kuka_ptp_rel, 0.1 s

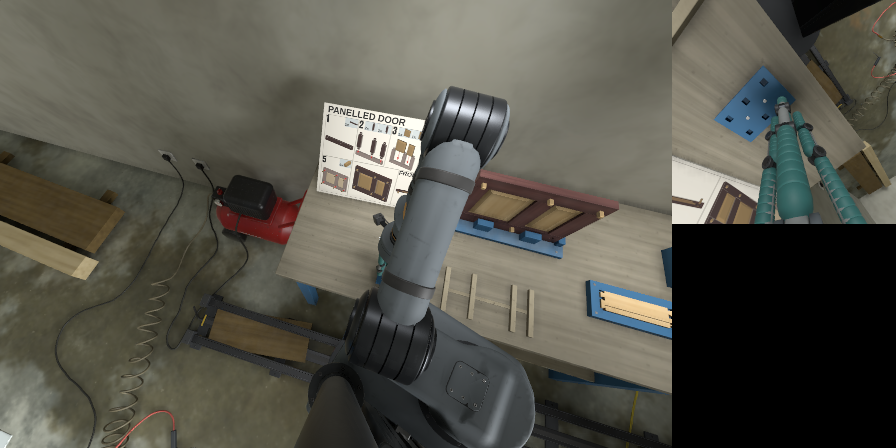R joints -93 79 55 136 9 -3 79, 252 206 895, -13 -4 -99, -94 -31 13, 27. Torso joints 908. Base. Camera -11 203 1718, 33 23 -91, 57 -82 0

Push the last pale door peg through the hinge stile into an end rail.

PTP_REL {A1 -0.50, A2 0.53, A3 1.16, A4 -0.97, A5 -0.24, A6 -0.20, A7 0.31}
